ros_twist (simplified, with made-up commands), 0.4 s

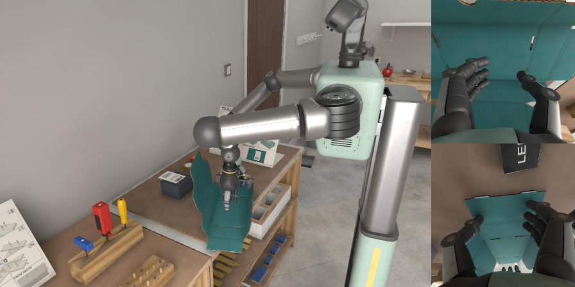R 506 -202 852, -11 22 -97, -97 -22 6, 73, tips 0 -45 144, 23 47 146, 0 45 146, -23 45 146. L 446 47 902, 5 0 -100, -17 99 0, 50, tips 0 35 145, 23 -32 146, 0 -33 146, -23 -33 147. Base. Camera 85 1073 1654, 34 -85 -40, -93 -36 -3

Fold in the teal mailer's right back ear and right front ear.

right_twist: {linear: {x: 0.000, y: 0.000, z: 0.000}, angular: {x: 0.00, y: 0.00, z: 0.00}}
right_gripper: {position: 0.074}
right_thumb: {thumb_x: 0.000, thumb_y: 0.000, thumb_z: 0.000}
right_index: {index_x: 0.000, index_y: 0.000, index_z: 0.000}
right_middle: {middle_x: 0.000, middle_y: 0.000, middle_z: 0.000}
right_ring: {ring_x: 0.000, ring_y: 0.000, ring_z: 0.000}
left_twist: {linear: {x: 0.001, y: 0.008, z: -0.119}, angular: {x: 0.00, y: 0.01, z: 0.12}}
left_gripper: {position: 0.050}
left_thumb: {thumb_x: 0.000, thumb_y: 0.000, thumb_z: 0.000}
left_index: {index_x: 0.000, index_y: 0.000, index_z: 0.000}
left_middle: {middle_x: 0.000, middle_y: 0.000, middle_z: 0.000}
left_ring: {ring_x: 0.000, ring_y: 0.000, ring_z: 0.000}
cmd_vel: {linear: {x: 0.000, y: 0.000}, angular: {z: 0.000}}
